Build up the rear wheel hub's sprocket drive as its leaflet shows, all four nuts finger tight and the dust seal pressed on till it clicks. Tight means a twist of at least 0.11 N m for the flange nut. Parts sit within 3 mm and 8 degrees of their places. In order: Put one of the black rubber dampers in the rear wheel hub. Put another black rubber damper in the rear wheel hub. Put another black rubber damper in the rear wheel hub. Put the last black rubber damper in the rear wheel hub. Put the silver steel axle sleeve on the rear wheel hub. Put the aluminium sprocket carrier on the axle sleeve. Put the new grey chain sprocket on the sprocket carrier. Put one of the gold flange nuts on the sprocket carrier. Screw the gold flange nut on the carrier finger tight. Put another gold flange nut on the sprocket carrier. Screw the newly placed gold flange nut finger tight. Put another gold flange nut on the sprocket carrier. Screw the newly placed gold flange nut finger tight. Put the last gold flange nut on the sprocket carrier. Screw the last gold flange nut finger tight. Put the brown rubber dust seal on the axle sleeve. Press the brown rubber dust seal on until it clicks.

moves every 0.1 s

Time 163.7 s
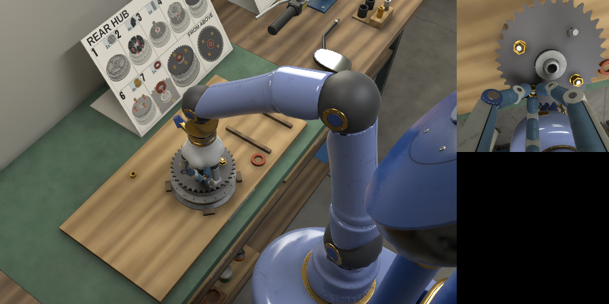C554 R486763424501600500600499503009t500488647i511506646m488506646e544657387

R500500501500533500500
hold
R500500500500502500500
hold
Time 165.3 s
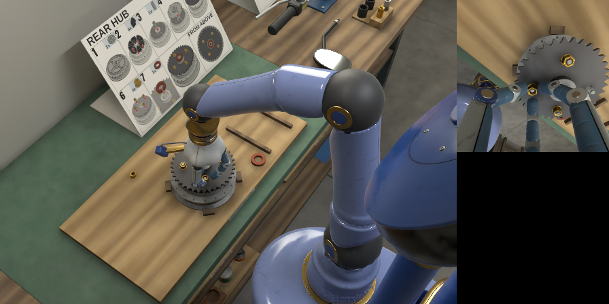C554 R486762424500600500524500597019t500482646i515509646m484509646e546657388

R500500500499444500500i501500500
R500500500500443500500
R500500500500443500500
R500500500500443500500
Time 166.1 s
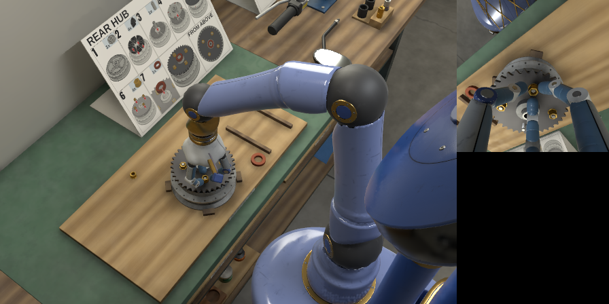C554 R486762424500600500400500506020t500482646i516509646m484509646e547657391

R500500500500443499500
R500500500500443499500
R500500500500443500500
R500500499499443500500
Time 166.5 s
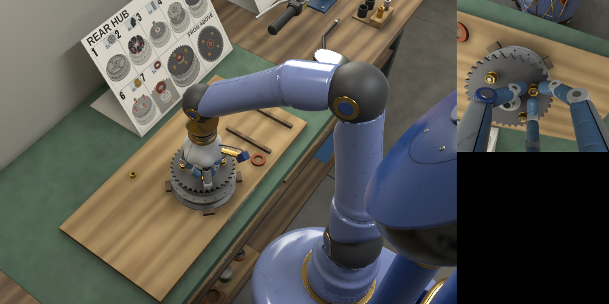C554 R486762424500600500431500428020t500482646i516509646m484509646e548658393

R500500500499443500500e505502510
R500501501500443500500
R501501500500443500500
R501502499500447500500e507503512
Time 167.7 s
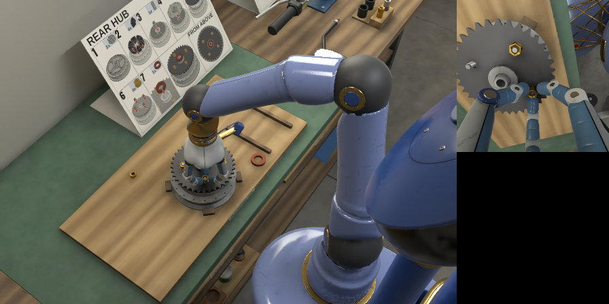C554 R486763424501600499498499400014t500485647i513507646m487508647e551659398

R500500499500555500500i496498500m499500500
R500500500500557500500t500499500m499499500
R500500501500557500500t500502499i499500500m502498499
R500499500501556500500t500505498i495498498m508495497
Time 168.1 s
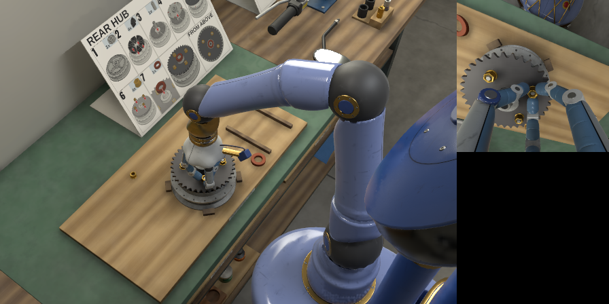C554 R486763424500600500422500437013t500486647i512506647m487508647e548658394

R500499500501557500500t500509496i491495494m512493494
R500500500500557500500t500510495i488494492m513491492
R500500500500556500500i489494493
R500499500500557500500
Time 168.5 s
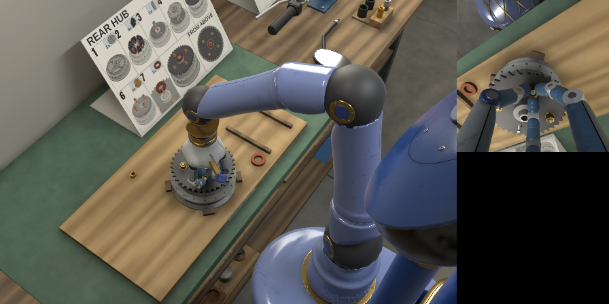C554 R486763424501600500402501519009t500488646i511506646m489507646e547657391

R500499500500557500500t500508496i489495494
R500499501500556500500
R500499501500557500500
R500499500500557500500
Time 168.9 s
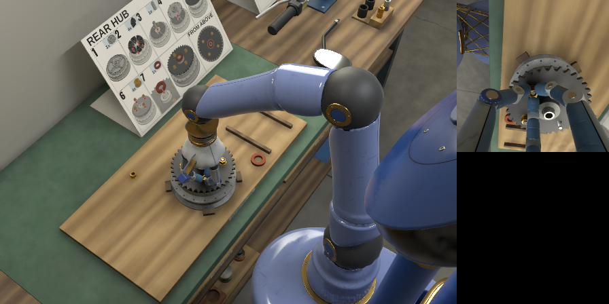C554 R486763424501600500442501582009t500488646i511505646m489507646e545657390

R500499500500556500500
R501499500501557500500
R501499500501557500500
R500499500500557501500
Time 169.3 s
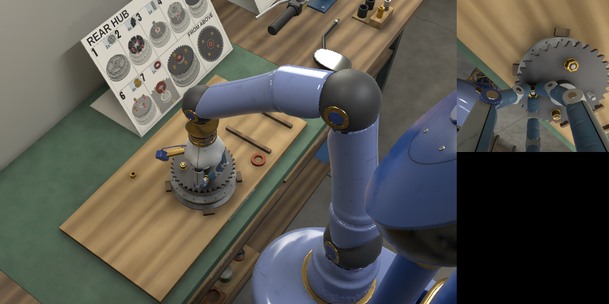C554 R486763424501600500526500597009t500488646i511505646m489507646e545657388

R500499500500556501500
R500499500500556500500
R500499500500557499500e500500501
R500499500500557500500
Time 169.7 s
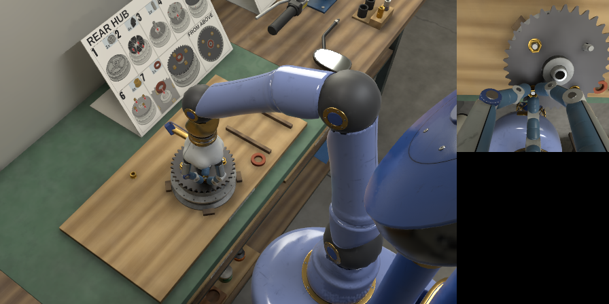C554 R486763424501600499594500533009t500488646i511505646m489507646e544657388

R500499500501557500500
R500499500501553500500
R500499500500533500500
hold
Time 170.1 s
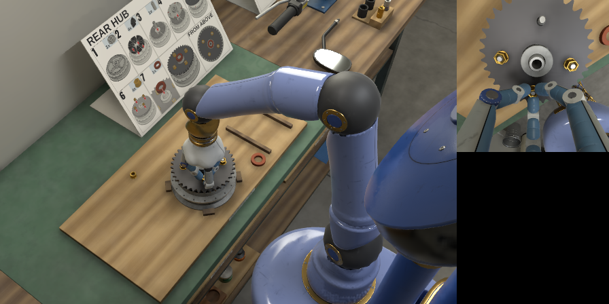C554 R486763424500600500596500473009t500488646i511505646m489507646e544657387

hold
R500499500500500500500t500509496i489496495
hold
Rt500507497i491497496m508493495
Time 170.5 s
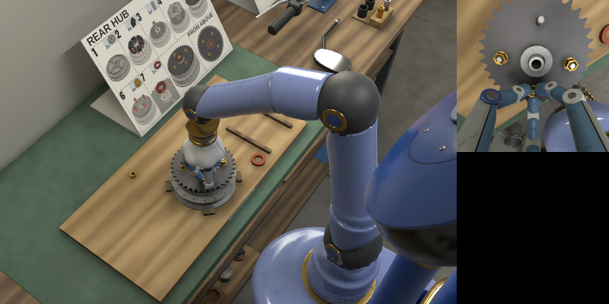C554 R486763424500600500596500472009t500488646i511506646m489507646e544657387

R500499500500498500500t500502499i497499499m503498499
R501498500500493500500t500499500i501500500m499500500
R501497500500474500500t500498500m499501500
R500498499500453500500t500498499i502501499m499501499
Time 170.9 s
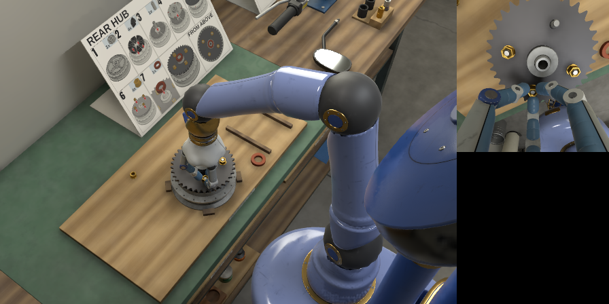C554 R486762424500600500600500490013t500486646i512506646m487508647e544657387

R500499500500444500500t500498499i502501499m498501499
R500500500500443500500t500498500m498501500
R500500500500443500500i502500500
R500500500500443500500i501501500
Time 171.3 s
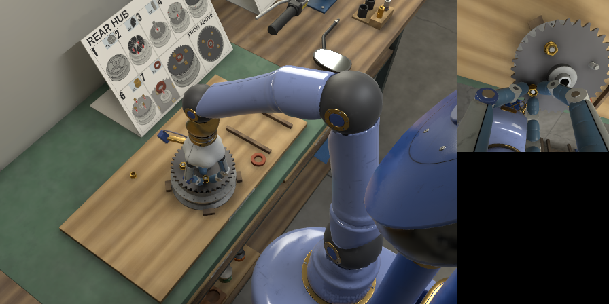C554 R486762424500600500572500569017t500484646i514507646m486509646e545657387

R500499500500443500500t500498501i501501501
R500499500500443500500m499500500e503500505
R500500501500443500500i501501501
R500500501500443500500
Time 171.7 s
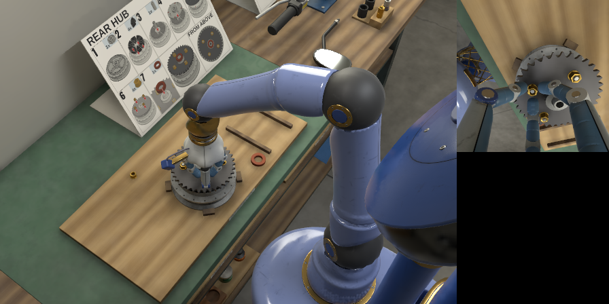C554 R486762425500600500482500598019t500482647i516508647m485509646e546657389

R500500500500443500500
R501500500500443499500
R500500500500443499500
R500500500499443500500
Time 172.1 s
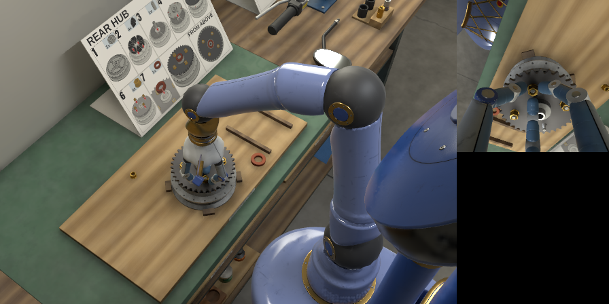C554 R486762424501600500413500549020t500482647i516509647m485509646e546657390

R500500500499443500500
R500500500500443500500
R500500500500443500500e504501506
R500499500500443500500
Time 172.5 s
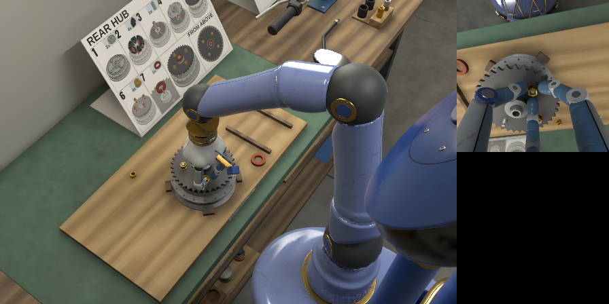C554 R486762424500600500407500464020t500482647i516509647m485509646e547657392

R500499500500443500500
R500500499500443500500
R500501500500443500500
R500501500500443500500e505502510
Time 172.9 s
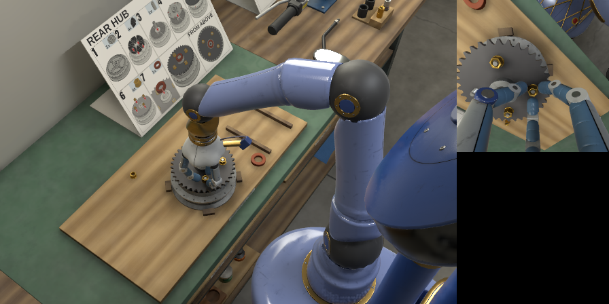C554 R486762424500600500468500405020t500482647i516509647m485509646e549658394

R500501500500443500500
R500501500500447500500
R500501500500467500500
hold
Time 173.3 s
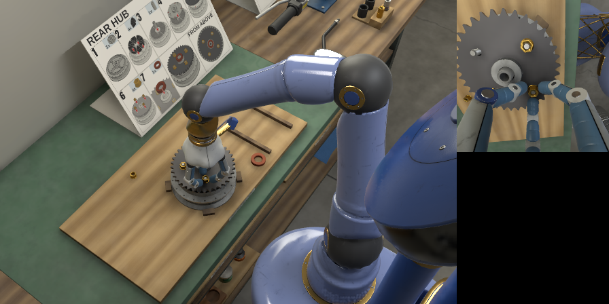C554 R486763424501600500530500404020t500482647i516509647m485509646e551659398

hold
hold
R500500500500500500500
R501500500500499500500t500505500i496498500m504498500
R501500500500497500500
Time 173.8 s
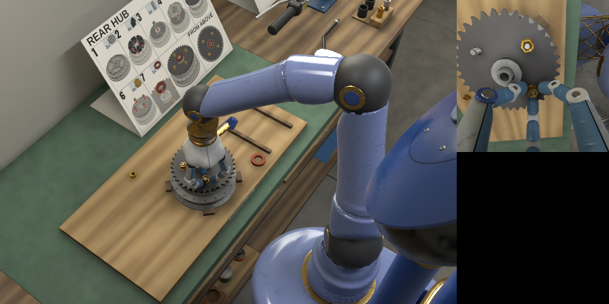C554 R486763424501600500530500405019t500483647i515508647m485509646e551659398

R501500500500510500500t500506500i495498500m504498500
R501500500500535500500t500506500i495497500m504497500
R500500500500553500500t500500499i495497500m500499500
R500500500500558500500t500503498i497498498m503497498
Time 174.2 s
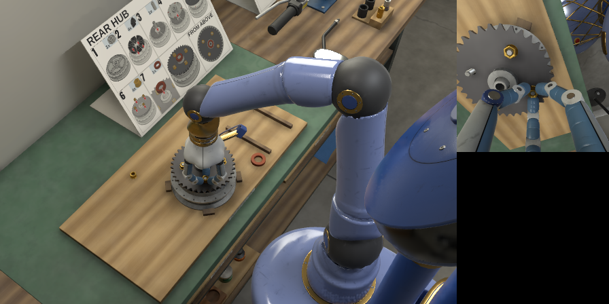C554 R486763424500600500497500400011t500487648i511507647m487508647e549658395

R500500500500558500500t500507496i493496495m508495495
R500500500500558500500t500511495i488494492m513492492
R500500500500558500500i487493492
R500500500500558500500t500510495m512491493
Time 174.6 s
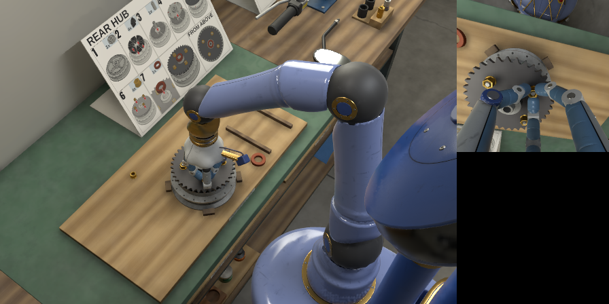C554 R486763424500600500414500449009t500488647i511506646m489508646e547657392

R500499500500558500500
R500499501500558500500
R500500501500558500500
R500499501500557500500
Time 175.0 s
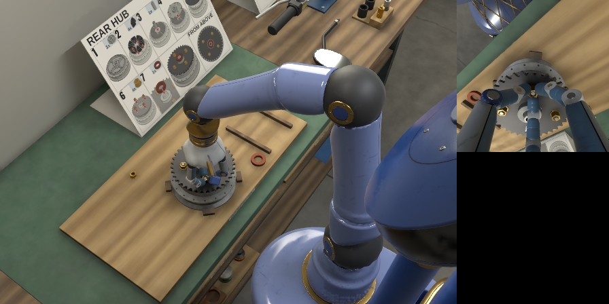C554 R486763424500600500406500535009t500488647i511506646m489507646e546657390

R500499501500558500500
R500500500500558500500
R500500500500558500500
R500499501500558500500
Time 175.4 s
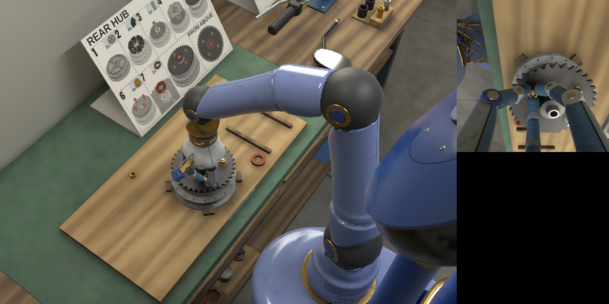C554 R486763424500600500467501595009t500488647i511506646m489507646e545657389

R500499501500558500500
R500500500500558500500
R500500500501558500500
R500499500501558500500e501500500
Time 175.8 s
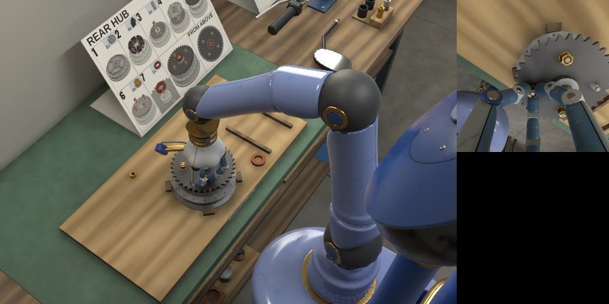C554 R486763424500600500553500585009t500488647i511506646m489507646e544657388

R500499500500557500500i487495493m511492493
R500500500500558500500
R500500500500558500500
R500499500500558500500
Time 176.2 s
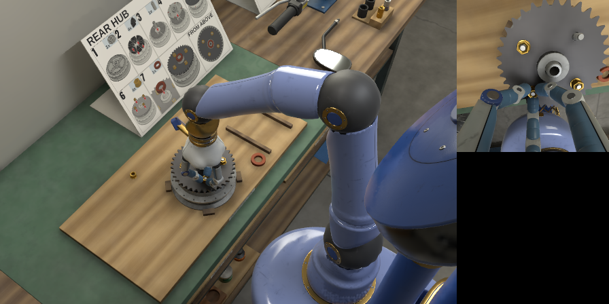C554 R486763425500600500599500512009t500488646i510506646m489507646e544657388

R500499500500545500500
R500500499500521500500
hold
Rt500509496i489494493m510493494
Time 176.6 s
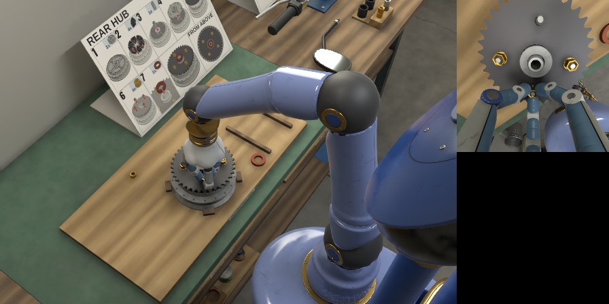C554 R486763424500600499596500471009t500488646i510506646m489507646e544657387

Rt500510495i487493492m511492493
R500499500500498500500t500505498i493497497m506496497
R501498500500497500500t500500499i499500500m501500500
R501498500500484500500t500499500i501501500m499500500
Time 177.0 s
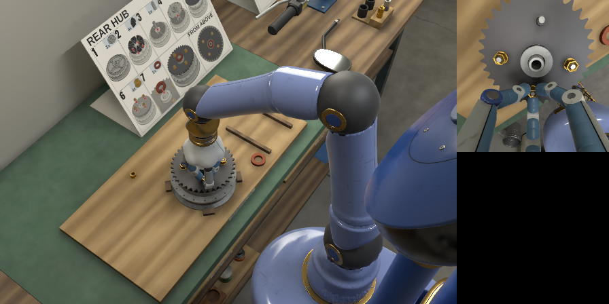C554 R486763425500600500596500473011t500487647i511507647m488507647e544657387

R501498500500462500500t500499500i501501500m499501500
R500498500500448500500t500498500i502501500m498501500
R500499500500443500500t500498500i503501500m498502500
R500499500500442500500t500497499i503501499m497502499
